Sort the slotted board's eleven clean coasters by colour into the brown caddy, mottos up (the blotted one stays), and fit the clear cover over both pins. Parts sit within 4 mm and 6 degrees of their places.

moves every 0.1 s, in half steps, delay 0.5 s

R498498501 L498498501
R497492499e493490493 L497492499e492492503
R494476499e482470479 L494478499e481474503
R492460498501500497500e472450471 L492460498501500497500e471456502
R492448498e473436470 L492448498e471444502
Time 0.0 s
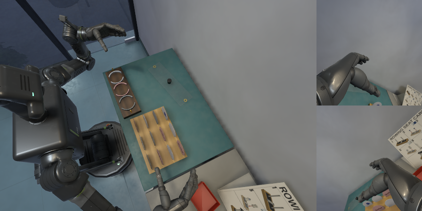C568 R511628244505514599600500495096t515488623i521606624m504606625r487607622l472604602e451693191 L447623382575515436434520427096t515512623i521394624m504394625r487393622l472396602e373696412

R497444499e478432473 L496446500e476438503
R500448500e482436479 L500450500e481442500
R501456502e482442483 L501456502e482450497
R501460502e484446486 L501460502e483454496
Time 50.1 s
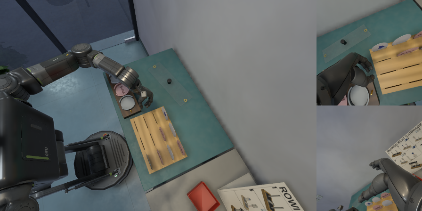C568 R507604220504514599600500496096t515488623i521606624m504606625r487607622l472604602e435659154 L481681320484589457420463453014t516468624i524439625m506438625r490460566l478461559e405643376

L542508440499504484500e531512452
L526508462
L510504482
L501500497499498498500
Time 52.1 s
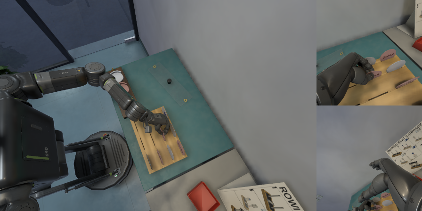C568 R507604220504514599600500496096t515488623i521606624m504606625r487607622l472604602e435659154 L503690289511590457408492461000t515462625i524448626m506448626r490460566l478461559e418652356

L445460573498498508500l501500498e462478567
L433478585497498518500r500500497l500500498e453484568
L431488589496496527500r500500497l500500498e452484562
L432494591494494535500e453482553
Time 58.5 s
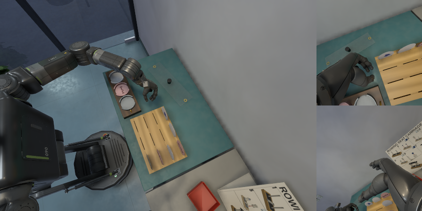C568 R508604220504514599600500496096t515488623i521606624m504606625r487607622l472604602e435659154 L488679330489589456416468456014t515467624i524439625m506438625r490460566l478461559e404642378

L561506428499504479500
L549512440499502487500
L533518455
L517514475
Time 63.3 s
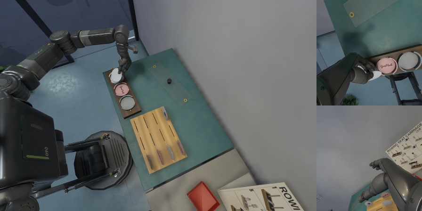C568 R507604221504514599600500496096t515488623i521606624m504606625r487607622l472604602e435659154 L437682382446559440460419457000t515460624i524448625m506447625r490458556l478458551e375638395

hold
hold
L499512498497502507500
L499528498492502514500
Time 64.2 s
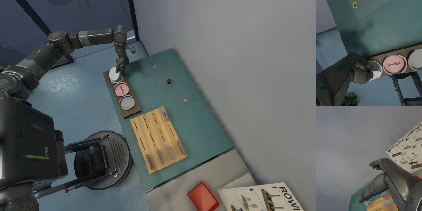C568 R507604220504514599600500496096t515488623i521606624m504606625r487607622l472604602e435659154 L434688385443555439464416459000t515460624i524448625m506447625r490458556l478458551e375640394

L498502501t500502500i500498500m500498500
Lt500502500i500498500m500498500
L497498499t500506500i500493500m500494500r500500501l500501501
Li500493500m500494500r500502503l500500503
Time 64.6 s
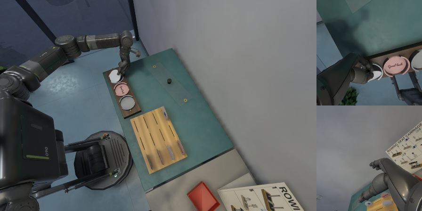C568 R507604221504514599600500496096t515488623i521606624m504606625r487607622l472604602e435659154 L434694385438543434473410467000t515461624i524447626m506447625r490457556l478458551e382643391

Lt500504500r500501506l501502505
Lr500501504l501501503
Lm500496501l501502504
Lm500496501r500499504l501501504
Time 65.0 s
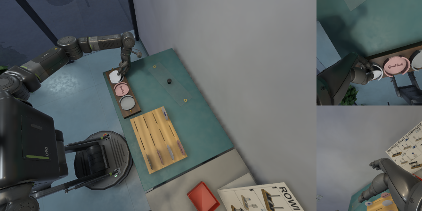C568 R507604221504514599600500496096t515488623i521606624m504606625r487607622l472604602e435659154 L434694385437541434474409468005t515464624i524444626m506444625r490458556l478458551e382643391

L499500503502502496500m500495501
L502500503507502488500r500500504l500500502
L502500503511502484500m501494502
L500500504513500483500
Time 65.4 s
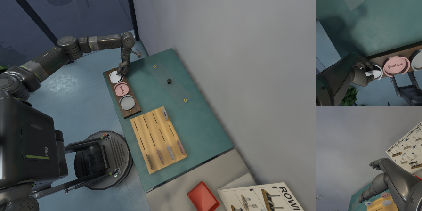C568 R507604220504514599600500496096t515488623i521606624m504606625r487607622l472604602e435659154 L434694385438542434473409468012t515467624i524439626m506441625r490460561l478460556e382643391

L502502506519500481500m501494502
L504502507524500478500
L508502509523500476500m500498500
L512502516519500481500m500499500
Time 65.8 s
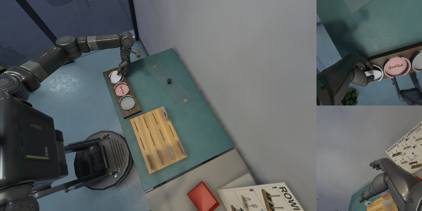C568 R507604220504514599600500496096t515488623i521606624m504606625r487607622l472604602e435659154 L435694386440549437467413464013t515468624i524439626m506440624r490460566l479461559e379643392

L517496520513500487500m499500500
L520486523511500491500m499502500
L511478514507500493500m500503500
L496474498507500493500
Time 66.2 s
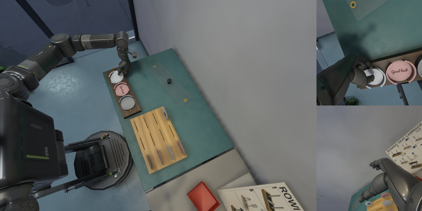C568 R507604220504514599600500496096t515488623i521606624m504606625r487607622l472604602e435659154 L437696387449566446454425452015t515468624i524439626m507436626r490460566l478461559e372642395

L482488483e472488508
L475510476m500501499
L486508474501500497500
L506484472500502493500
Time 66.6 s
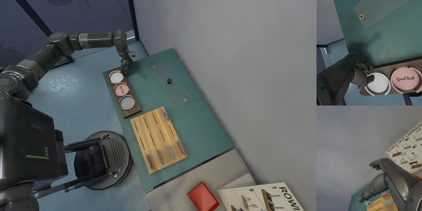C568 R507604221504514599600500496096t515488623i521606624m504606625r487607622l472604602e435659154 L440694392454574452449433446015t515468624i524439626m506437626r490460566l478461559e371641395

L524464456500504488500
L536460430500504486500
L539464409500506486500
L538468400499506484500
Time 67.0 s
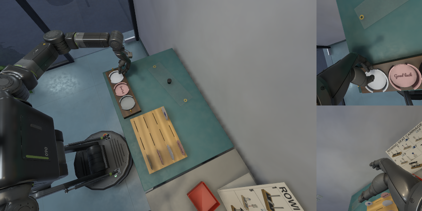C568 R507604221504514599600500496096t515488623i521606624m504606625r487607622l472604602e435659154 L437694387456577453447436444014t515468624i524439626m507439625r490460566l478461559e366640397

L536474396501506483500
L537478394500506481500e539506487
L537482394500506481500e547502484
L536482396500506481500
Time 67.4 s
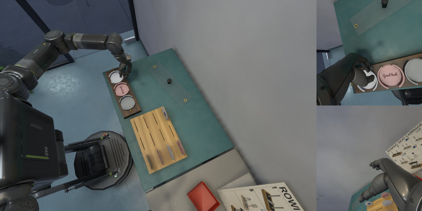C568 R507604221504514599600500496096t515488623i521606624m504606625r487607622l472604602e435659154 L444687374462581455439442446014t515468624i524439626m506439625r490460566l478461559e369639396

L535484395500506481500
L533486396500506481500
L533488396500506481500
L534488393500506481500
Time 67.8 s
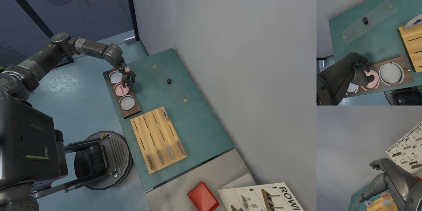C568 R507604220504514599600500496096t515488623i521606624m504606625r487607622l472604602e435659154 L452682352471586457430451448014t515468624i524439626m506439625r490460566l478461559e378640393

L533488396500506481500
L533490396499506479500e561508451
L531492397499506479500e561506447
L530492395500506481500e563508439
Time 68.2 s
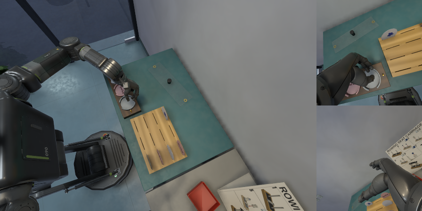C568 R507604220504514599600500496096t515488623i521606624m504606625r487607622l472604602e435659154 L460680329481589459422461452014t515468624i524439626m506439625r490460566l478461559e390644387

L530496395501506483500e561510432
L532496394500506481500e560508426
L533498396501504483500e554506425
L532500394501504483500e552506417
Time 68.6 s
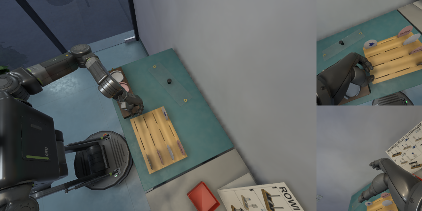C568 R507604220504514599600500496096t515488623i521606624m504606625r487607622l472604602e435659154 L469678306492591460415473456014t515468624i524439626m507439625r490460566l478461559e404645376

L530500398500504486500e544504417
L530506398499504487500e539506413
L527510412499502491500e530504421
L518516432e523498436
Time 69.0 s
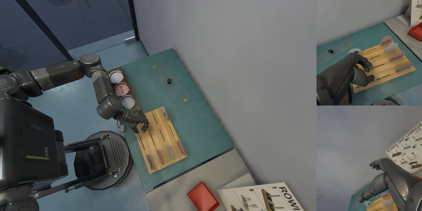C568 R507604220504514599600500496096t515488623i521606624m504606625r487607622l472604602e435659154 L476678283502592460410484459014t515468624i524439626m507439625r490460566l478461559e416647361

L510514460e516492461
L503504486
hold
L497498502
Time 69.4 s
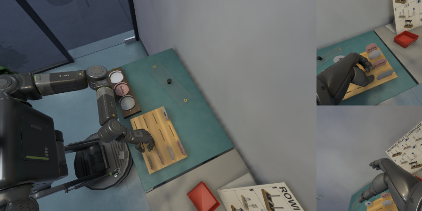C568 R507604220504514599600500496096t515488623i521606624m504606625r487607622l472604602e435659154 L483679262509591461408492462014t515468624i524439626m507439625r490460566l478461559e425648344

hold
L500508496e502494496
L501522490t500499500i500501500e505488492
L501532487t500495500i500506500m500504500e504494488
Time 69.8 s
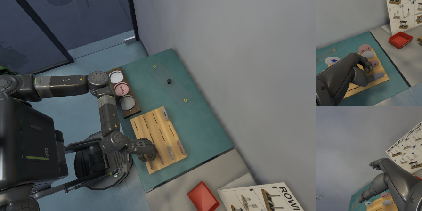C568 R507604220504514599600500496096t515488623i521606624m504606625r487607622l472604602e435659154 L485681257509591460408492461014t515468624i524439626m507439625r490460566l478461559e427647339

L501534487e502506485
L501524490t500495500i500506500m500504501
L500512496t500495500i500507500m500505501
Lt500495500m500505500
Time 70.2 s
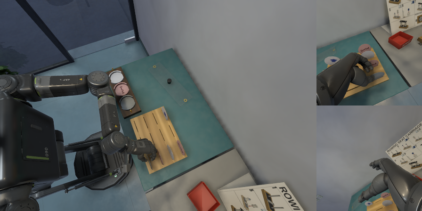C568 R507604220504514599600500496096t515488623i521606624m504606625r487607622l472604602e435659154 L485684255509591460408492461014t515468625i524439626m507439625r490460566l478461559e427646338

Lt500495500m500506499
Lt500495498i499504498m500502498
Lt501489495i498507497m499504497r500500498l501500498
L498486501t502482492i497509496m499506496r500500497
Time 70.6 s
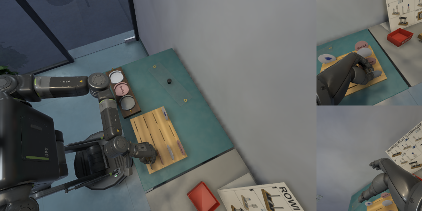C568 R507604220504514599600500496096t515488623i521606624m504606625r487607622l472604602e435659154 L486689253509591460408492461003t515462625i524445626m507444626r490460566l478461559e427647336

L499466503l501500497
L496448517499500503500m500507497r500500497e509458513
L491444541498498511500i497510496r500500497l501500497e506440536
L480454570495496522500m499507497e493452556
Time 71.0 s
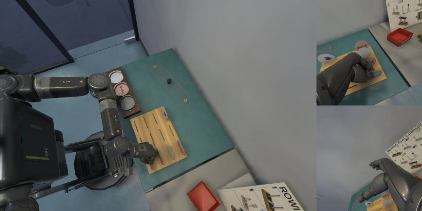C568 R507604220504514599600500496096t515488623i521606624m504606625r487607622l472604602e435659154 L486690253509591460408492461000t515461625i524448626m507447625r490460566l479461559e427647336

L473470591495496529500r500500497l500500498e480476570
L469484600494496532500l500500498e471492573
L467492604494494535500e467498571
L466496603494494535500r500499498l500499498e464498566
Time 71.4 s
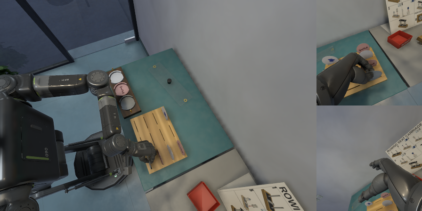C568 R507604220504513599600500496096t515488623i521606624m504606625r487607622l472604602e435659154 L485681257506591460409489461000t515459624i524448626m507447625r490460562l479461556e428640340

L466500603494496535500e463500561
L466500603494496535500e461500558
L467502604495494537500r500499499l500499499
L467504604495494537500
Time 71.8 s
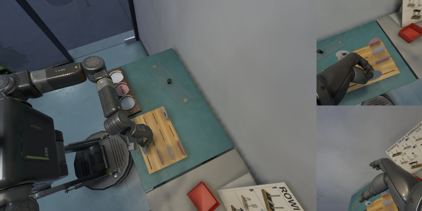C568 R507604221504514599600500496096t515488623i521606624m504606625r487607622l472604602e435659154 L478677277487589456415467458000t514460624i523448626m506447625r490460559l479461553e422637356

L464508604494494535500
L465510601493494533500r499499499l500499499
L465512601494496532500
L465516601495496529500
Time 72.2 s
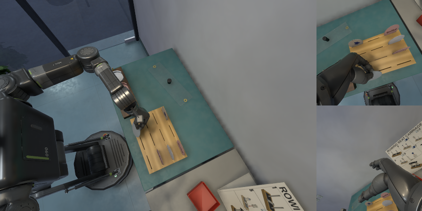C568 R507604220504514599600500496096t515488623i521606624m504606625r487607622l472604602e435659154 L471677299467581451429445457000t514459624i523448626m506447625r490459557l479460552e414637369

L465520598496496527500e468498528
L470524583498496520500
L478528559499500510500
L487524532
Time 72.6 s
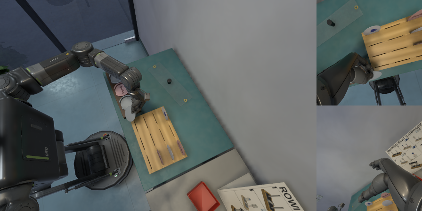C568 R507604220504514599600500496096t515488623i521606624m504606625r487607622l472604602e435659154 L463679320451568445447427457000t514459624i523448626m506447625r490458556l478458551e406638377

L492510514
hold
hold
L500500500500498500500
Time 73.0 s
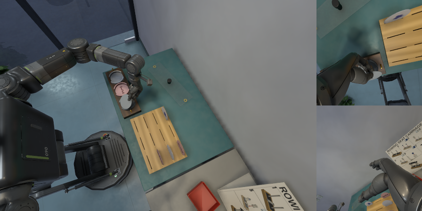C568 R507604220504514599600500496096t515488623i521606624m504606625r487607622l472604602e435659154 L457684337443559442459419458000t514459624i523448626m506447625r490458556l478458551e399639382

L500512500500496507500
L498526501495494515500
L498534501492496517500
L499536503488498515500t502488496i499507498m500505498r500499500
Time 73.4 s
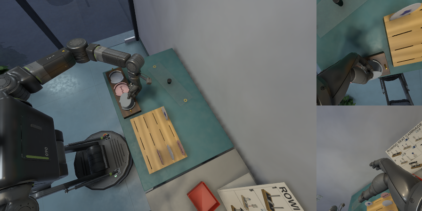C568 R508604220504513599600500496096t515488623i521606624m504606625r487607622l472604602e435659154 L456685339443559443459419459000t514459624i523448626m506447625r490458556l478458551e398640383

L499530503487498513500t501496499i500502499m500502499
L498522504489500512500t500501500i500499500m500499500r500501500
L498510501493500507500t500501500i500498500r500501500
L497502499497500502500t500502500i500498500m500498500
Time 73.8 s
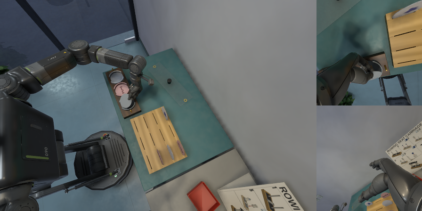C568 R507604220504514599600500496096t515488623i521606624m504606625r487607622l472604602e435659154 L456690339440552439467415460000t514459624i523448626m506447625r490458556l478458551e401642380

Lt500502500i500498500m500497500
Lt500506500i499493500m500494500r500500501l500501501
Lt501506500i500492500r500502503l501503503
Lt501504500i500494499m500496500r500501506l500501504
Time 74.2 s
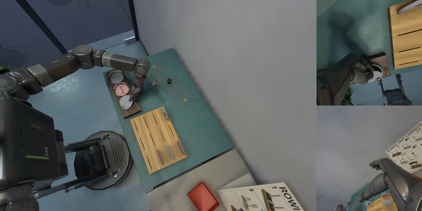C568 R508604220504514599600500496096t515488623i521606624m504606625r487607622l472604602e435659154 L457694339436541435475409467000t514461624i524447626m506446625r490458556l478458551e403645377

Ll501501503
Lm500497501r500500503l501500506
L499500503503502493500m501496501r500500502
L500500504508502486500r500500502
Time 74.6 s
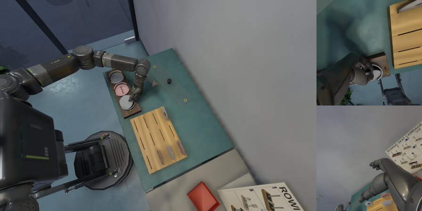C568 R507604220504514599600500496096t515488623i521606624m504606625r487607622l472604602e435659154 L456694339436541435475409467010t514466624i523441626m506441625r490459557l478459552e403645377

L502500506511502481500m501495501r500500502
L502500506511502481500r500500502
L503500505517502478500r500500502
L504502507523502473500m500495502
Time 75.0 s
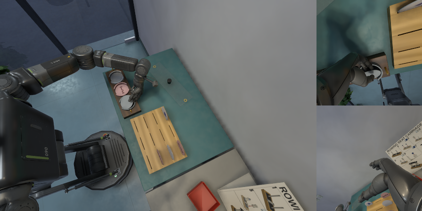C568 R507604220504514599600500496096t515488623i521606624m504606625r487607622l472604602e435659154 L457694339437543436473410467013t515467624i524438625m506441625r490460563l479461558e403645377

L508500512523502476500m500498501
L514500517517500482500
L520494523513500487500m499500500
L520484523508500490500m500502499e505478504
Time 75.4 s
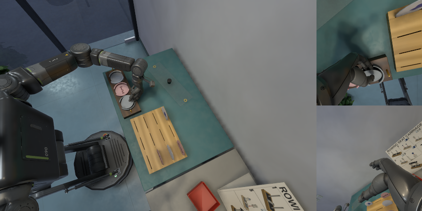C568 R507604220504514599600500496096t515488623i521606624m504606625r487607622l472604602e435659154 L458695340443557441460418459015t515468624i524438625m507438625r490460565l479461559e399644381

L508476512507500493500e499480506
L491476496506498494500e494488509
L479492482504500495500m500501500
L476512477
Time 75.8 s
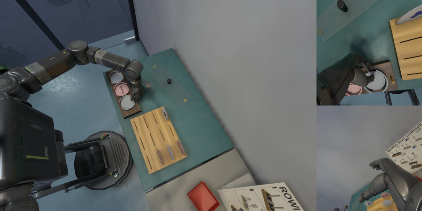C568 R507604220504513599600500496096t515488623i521606624m504606625r487607622l472604602e435659154 L461696344452572451449431448015t515468624i524438625m507436626r490460566l479461559e397642383

L489500479500502496500
L508476479499502491500
L527456461499504484500
L540454436500506478500
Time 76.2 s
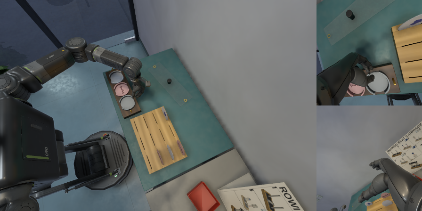C568 R507604220504514599600500496096t515488623i521606624m504606625r487607622l472604602e435659154 L461693344455577454446436445014t515468624i524438625m507438625r490460566l479461559e396640384

L546456416500508474500
L545464410500508474500
L545470403501508471500e545494462
L545476403500508469500e544494460
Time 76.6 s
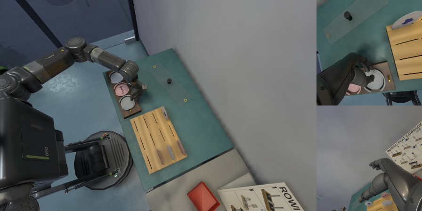C568 R507604220504514599600500496096t515488623i521606624m504606625r487607622l472604602e435659154 L462689338459579455441439446014t515468624i524438625m507438625r490460566l479461559e397639384

L541480405500508469500
L541482400500508469500
L541484400500508469500
L541488400501508471500
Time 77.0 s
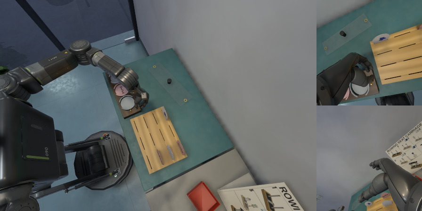C568 R508604220504514599600500496096t515488623i521606624m504606625r487607622l472604602e435659154 L473682318473586458428453450014t515468624i524438625m507438625r490460566l479461559e406638377

L539492401499508472500e540502436
L539494401499506472500e538502433
L539500404500506474500e536508430
L537506405499506477500e533512425
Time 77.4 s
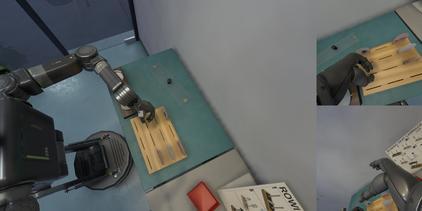C568 R507604220504514599600500496096t515488623i521606624m504606625r487607622l472604602e435659154 L483679297490591459416470455014t515468624i524438625m507438625r490460566l479461559e416638366

L531512419499504484500e525510432
L522518441e520500442
L511516469e512496466
hold
